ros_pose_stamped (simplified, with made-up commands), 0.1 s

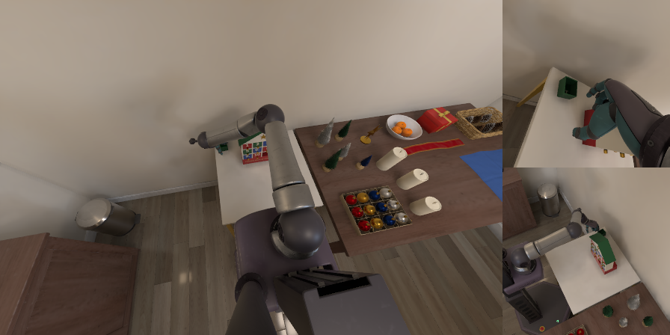R 641 197 117, -4 -19 -98, 95 -30 2, 50, tips 14 2 124, 15 91 125, 7 43 74, -10 40 66, -22 39 59. Base. Camera 9 142 936, 49 -9 -87, -19 -98 0
pose: {position: {x: 0.6406, y: 0.1975, z: 0.1170}, orientation: {x: 0.802, y: 0.589, z: -0.073, w: 0.066}}
gripper: {position: 0.0500}
thumb: {thumb_x: 0.0144, thumb_y: 0.0024, thumb_z: 0.1244}
index: {index_x: 0.0147, index_y: 0.0914, index_z: 0.1254}
middle: {middle_x: 0.0066, middle_y: 0.0435, middle_z: 0.0737}
ring: {ring_x: -0.0098, ring_y: 0.0404, ring_z: 0.0660}
little: {little_x: -0.0217, little_y: 0.0392, little_z: 0.0592}
base: {forward: 0.0000, left: 0.0000, turn_left: 0.000}

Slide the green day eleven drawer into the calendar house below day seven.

pose: {position: {x: 0.6961, y: 0.2009, z: 0.1037}, orientation: {x: 0.707, y: 0.685, z: -0.124, w: 0.125}}
gripper: {position: 0.0503}
thumb: {thumb_x: 0.0145, thumb_y: 0.0021, thumb_z: 0.1243}
index: {index_x: 0.0148, index_y: 0.0916, index_z: 0.1254}
middle: {middle_x: 0.0066, middle_y: 0.0435, middle_z: 0.0738}
ring: {ring_x: -0.0098, ring_y: 0.0405, ring_z: 0.0658}
little: {little_x: -0.0215, little_y: 0.0392, little_z: 0.0592}
base: {forward: -0.0001, left: 0.0002, turn_left: 0.000}
